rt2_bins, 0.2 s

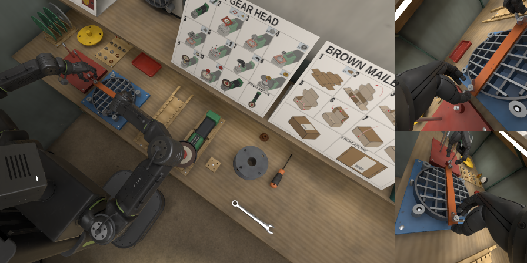R 468 126 104, 0 -1 -100, 58 82 0, 28, tips 13 19 105, 20 59 105, 6 60 105, -8 34 55, -18 33 50. L 481 369 103, 3 -1 -100, -95 31 -3, 28, tips 13 -19 105, 20 -60 105, 5 -59 105, -8 -34 55, -18 -32 50. Base. Camera 273 -409 1013, 29 18 -94, 57 -82 2

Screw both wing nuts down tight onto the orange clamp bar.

0 128 128 128 128 128 128 167 128 128 128 128 128 128 128 128 128 128 128 128 128 128 128 126 130 128 128 129 99 167 128 128 128 128 128 128 128 128 128 128 128 128 128 128 128 128 128 128
